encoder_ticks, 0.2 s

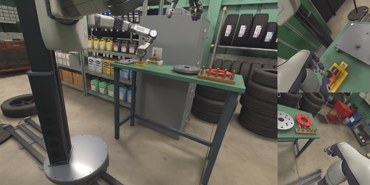R joints 91 56 -56 105 72 -97 42, 556 -286 1214, 0 0 -100, 100 0 0, 96, tips 15 -12 123, 21 106 124, 4 106 125, -13 107 122, -28 104 102. L joints 91 41 -108 61 124 -103 -138, 538 322 944, 0 0 -100, 91 40 0, 11, tips 18 -28 107, 18 -64 108, 7 -45 63, -10 -43 56, -22 -42 52. Torso joints 718. Base. Camera 230 -903 1129, 22 90 -38, 97 -22 5
3081,2689,1408,3245,2868,943,2525,96,15,-12,123,21,106,124,4,106,125,-13,107,122,-28,104,102,3084,2513,819,2744,3459,876,483,11,18,-28,107,18,-64,108,7,-45,63,-10,-43,56,-22,-42,52,718,0,0,2048

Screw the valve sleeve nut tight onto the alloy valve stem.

3077,2692,1407,3249,2867,946,2527,96,15,-12,123,21,106,124,4,106,125,-13,107,122,-28,104,102,3070,2602,848,2798,3538,1027,754,11,17,-29,106,18,-65,108,7,-45,69,-10,-41,62,-21,-40,57,721,0,0,2048
